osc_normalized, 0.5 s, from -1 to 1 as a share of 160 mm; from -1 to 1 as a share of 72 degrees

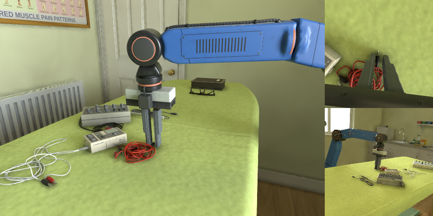R 844 -415 16, -7 -7 -100, -75 67 0, 17. Camera 1036 144 306, -35 -89 -30, -93 37 -1

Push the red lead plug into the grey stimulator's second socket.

[0.023, 0.028, -0.012, 0.005, -0.004, 0.006, 0.73]
